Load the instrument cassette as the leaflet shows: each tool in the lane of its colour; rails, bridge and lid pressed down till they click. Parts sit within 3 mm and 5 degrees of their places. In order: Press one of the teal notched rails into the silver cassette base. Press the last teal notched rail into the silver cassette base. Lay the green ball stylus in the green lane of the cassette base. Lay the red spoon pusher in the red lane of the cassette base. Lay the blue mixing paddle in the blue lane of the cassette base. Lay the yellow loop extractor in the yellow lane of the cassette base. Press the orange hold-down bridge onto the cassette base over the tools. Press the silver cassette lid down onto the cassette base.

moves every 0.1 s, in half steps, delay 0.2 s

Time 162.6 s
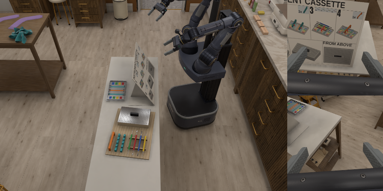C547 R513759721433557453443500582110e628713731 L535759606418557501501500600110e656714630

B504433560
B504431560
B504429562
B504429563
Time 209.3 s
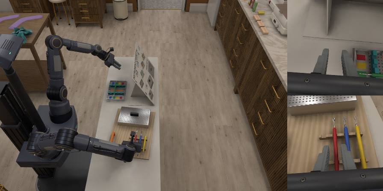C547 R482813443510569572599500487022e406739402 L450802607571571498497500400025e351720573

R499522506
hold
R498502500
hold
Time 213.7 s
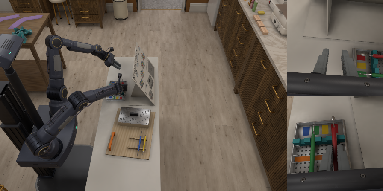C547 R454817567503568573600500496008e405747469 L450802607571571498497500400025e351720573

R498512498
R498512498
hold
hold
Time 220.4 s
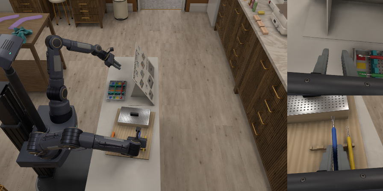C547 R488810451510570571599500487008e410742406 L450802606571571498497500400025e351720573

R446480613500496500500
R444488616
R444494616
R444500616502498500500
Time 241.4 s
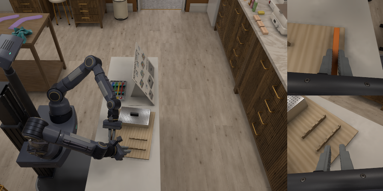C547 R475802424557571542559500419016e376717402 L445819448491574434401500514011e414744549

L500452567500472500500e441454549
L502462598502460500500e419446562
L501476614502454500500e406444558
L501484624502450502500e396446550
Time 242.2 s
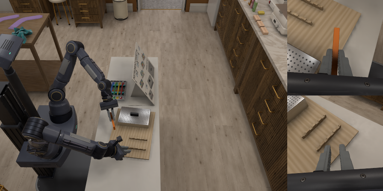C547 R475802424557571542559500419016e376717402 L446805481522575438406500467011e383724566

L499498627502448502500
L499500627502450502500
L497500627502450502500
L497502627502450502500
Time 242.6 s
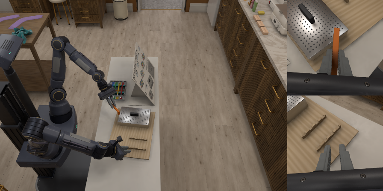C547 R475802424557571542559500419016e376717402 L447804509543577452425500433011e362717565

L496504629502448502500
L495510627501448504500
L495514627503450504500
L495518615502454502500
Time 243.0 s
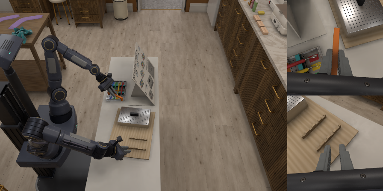C547 R475802424557571542559500419016e376717402 L446805536556578472456500410011e350713560

L494522599500460502500
L495526566500474502500
L495526538502486500500
L497514515502494500500
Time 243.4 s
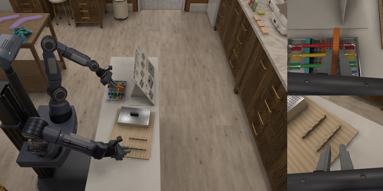C547 R475802424557571542559500419016e376717402 L446808558561579491485500401011e349713560

hold
hold
hold
hold
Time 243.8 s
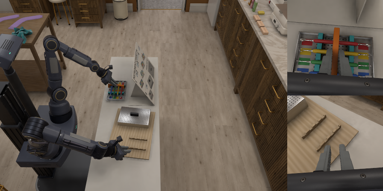C547 R475802424557571542559500419016e376717402 L446812566561579497495500400011e351714562

hold
L498500498
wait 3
L498506498
L498516498
L498518500498500498500
L500514500
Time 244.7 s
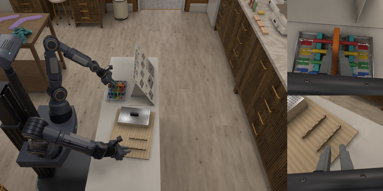C547 R475802424557571542559500419016e376717402 L445812566561579497495500400011e352714562

L502508500500500500500
L504502499
L504502499499500496500
L500504500500500492500
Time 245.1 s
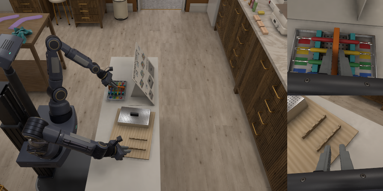C547 R475802424557571542559500419016e376717402 L446816566561579497495499400011e354715564

L498506498500500490500
L496508501500500490500
L496510501
L496512501499500496500
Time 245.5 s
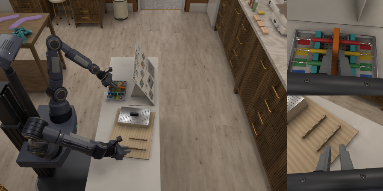C547 R475802424557571542559500419016e376717402 L446817566564577497495500400011e354716566

L498512498
L496514501
L498514500
hold
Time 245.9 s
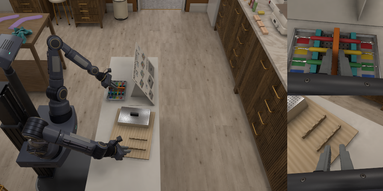C547 R475802424557571542559500419016e376717402 L446819566567574497495500400011e354718570

hold
L498508500
L498502500
hold
hold
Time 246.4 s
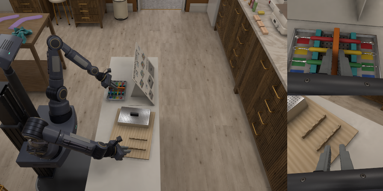C547 R475802424557571542559500419016e376717402 L446819566567574497495500400011e354718570

hold
hold
L498502500500500502515
L498502500500500502514
hold
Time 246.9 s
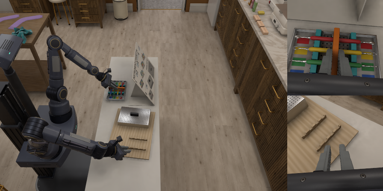C547 R475802424557571542559500419016e376717402 L446819566567574497495500400011e353718570

hold
L496498501
hold
hold
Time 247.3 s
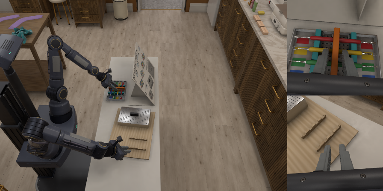C547 R475802424557571542559500419016e376717402 L446820566567574497495500400025e354718570

hold
L492476500
L487452497500500498500
L492452483501500494500
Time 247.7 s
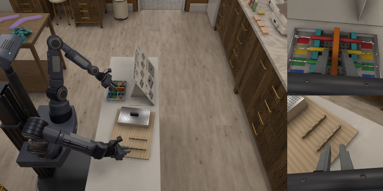C547 R475802424557571542559500419016e376717402 L446819566567574497495500400025e354718570

L504464471500502490500
L511470465499502486500
L509470463499502486500
L513470454499502486500
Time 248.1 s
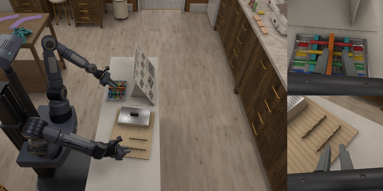C547 R475802424557571542559500419016e376717402 L445810562570572496495500400025e347714564

L522472438499502484500e503512524
L530472427498504482500e514526550
L530478427499504486500e531534561
L533482422498504488500e551544569
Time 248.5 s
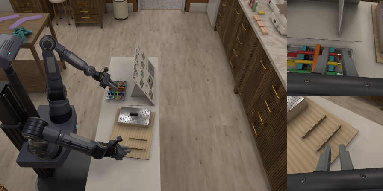C547 R475802424557571542559500419016e376717402 L449804552577563495494500400025e346715566

L533486422498502492500e568550564
L536486417500502498500e584542542
L537488411500504502500
L541490402501504506500
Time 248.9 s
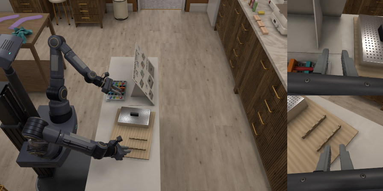C547 R475802424557571542559500419016e376718402 L456801536582556493492500400025e356724579

L544492397501504514500
L542494395502506520500e611532465
L536498405502504522500e602534461
L526500425502504522500e582530461
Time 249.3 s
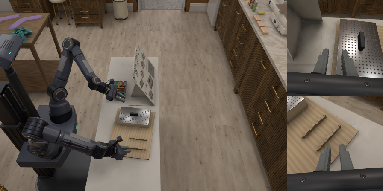C547 R475802424557571542559500419016e376717402 L466799515579561492489500401025e378731579

L516500450502504518500
L509498472502502510500
hold
hold
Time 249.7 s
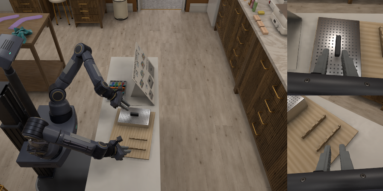C547 R475802424557571542559500419016e376717402 L472799499567573491486500401025e396737571

L498498500
L498498500
L508508500500500500507
L526526499
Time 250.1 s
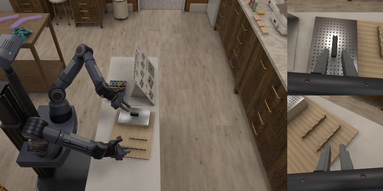C547 R475802424557571542559500419016e376717402 L473799497566574491486501401025e398737569

L536540497
L538546496
L530542496
L516536499
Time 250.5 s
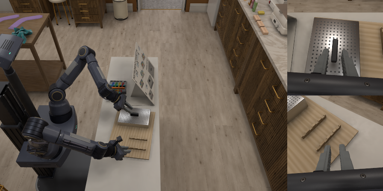C547 R475802424557571542559500419016e376717402 L478805497566575491486501401026e402741568

L504522499
hold
L498500500
hold
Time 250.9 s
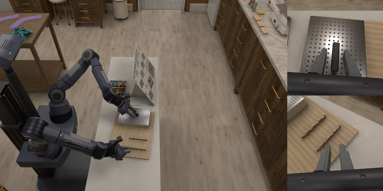C547 R475802424557571542559500419016e376717402 L482812496566575491486501401032e407746567

hold
hold
L498498500500500500468
hold
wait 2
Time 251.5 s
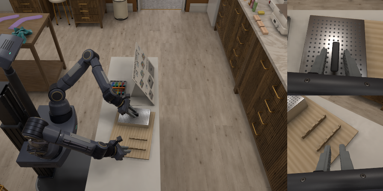C547 R475802424557571542559500419016e376717402 L482813496566575491486501401030e407746567

hold
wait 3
L493474506500496498500
L483452516500488498500
L455444538500470500500e462458504
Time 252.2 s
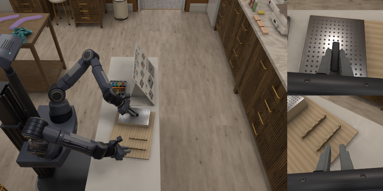C547 R475802424557571542559500419016e376717402 L482813496566575491486500401014e407746567

L427456562500452500500e451452502
L413466575500442500500
L408476578500440500500
L408484578500438500500
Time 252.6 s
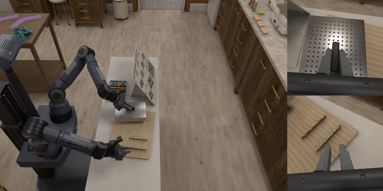C547 R475802424557571542559500419016e376717402 L473803504567574505507500400014e399737568

L408488578500438500500
L404490579500438500500
L400492580500438502500e455474499
L400494580500436502500
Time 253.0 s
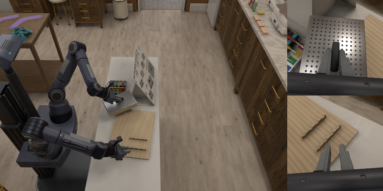C547 R475802424557571542559500419016e376717402 L454799521558574533550500414014e387727566

L403494577500438500500
L399496576502438500500
L399496574500438502500
L409498566500442502500
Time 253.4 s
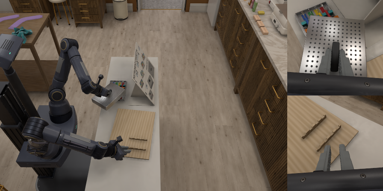C547 R475802424557571542559500419016e376717402 L436798535540575553580500440014e375721566

R498498500 L420498557500450500500
L437498543500462500500
L459498527500476500500
L480498512502488500500
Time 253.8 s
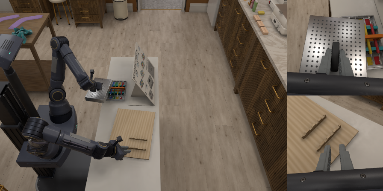C547 R475802424557571542559500419016e376717402 L416798550513575565598500480014e362716564

hold
hold
hold
L526498509
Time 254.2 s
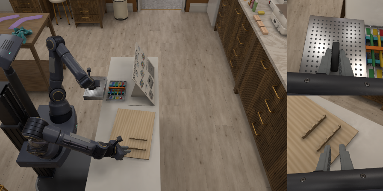C547 R475802424557571542559500419016e376717402 L409798556503574567600500496014e358715563

L557496519
L582494530e561528530
L597490535500500500500e568536531
L603492536e571540526
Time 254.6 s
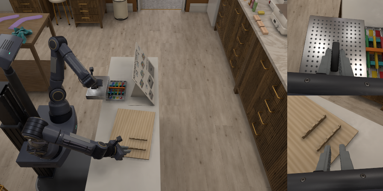C547 R475802424557571542559500419016e376717402 L415798557503575567600500495014e363716565

L601496534502502500500
L579516529
L553538518
L526542509
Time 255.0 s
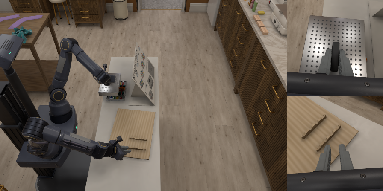C547 R475802424557571542559500419016e376717402 L437797565502575567600501496014e378725570

L508536500
L500532498
L498528498
L496516499
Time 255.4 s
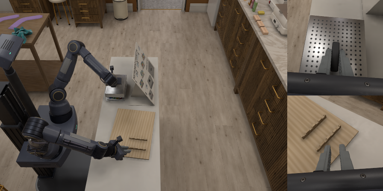C547 R475802424557571542559500419016e376717402 L444806568503574567600501495014e386730572

hold
hold
L500504500
L500512500
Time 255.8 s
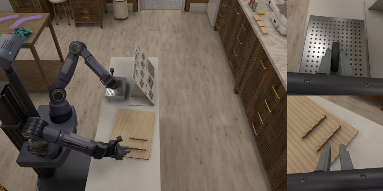C547 R475802424557571542559500419016e376717402 L444810568503574567600501495014e388732572

L498518500
L498516498
L498510498
hold
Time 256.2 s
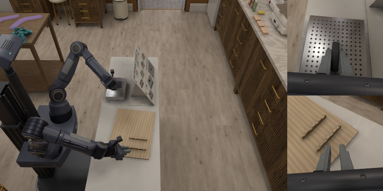C547 R475802424557571542559500419016e376717402 L444813568503574567600501495014e389733573

hold
L498510500
L498514500
L498522500
L498528500
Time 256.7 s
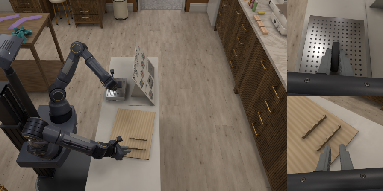C547 R475802424557571542559500419016e376717402 L444813568503574567600500495014e389733573

L498528500
hold
hold
L498514500e504510509
L498506500
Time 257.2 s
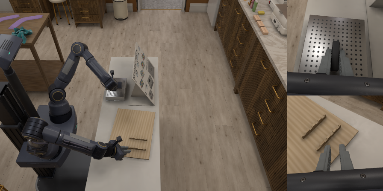C547 R474802424557571542559500419016e376717402 L444814568503573568600500495014e391734573

L498500500
L498494500
hold
hold
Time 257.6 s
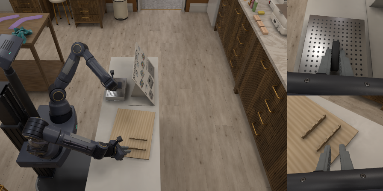C547 R475803424557571542559500419016e376718402 L444814568503573568600500495014e390734573

L498494498
hold
L498496498498500500515
L498496498498500500513
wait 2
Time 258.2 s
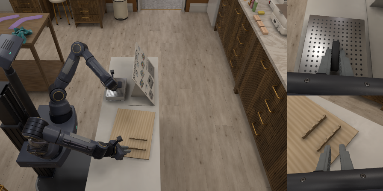C547 R475802424557571542559500419016e376717402 L444814568503574567600500495014e390734573

L498500500
hold
hold
hold
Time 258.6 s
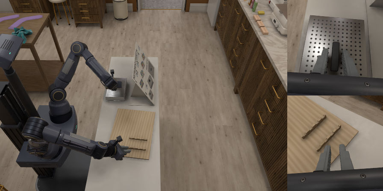C547 R475802424557571542559500419016e376717402 L444813568503575567600500495027e389733573

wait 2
L495480495500500500540
L494458489500500500540
L492440483502500500540
L490430480500500500538
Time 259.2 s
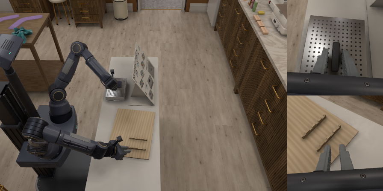C547 R475802424557571542559500419016e376717402 L444812567503575566600501495027e389733573

L489430478
L490438480
L493452485
L494468489
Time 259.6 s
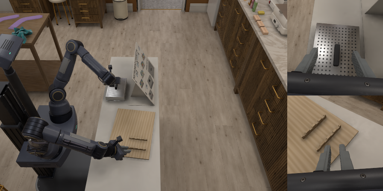C547 R475802424557571542559500419016e376717402 L442798563503575566600501495070e383727570

L495486495
hold
hold
hold
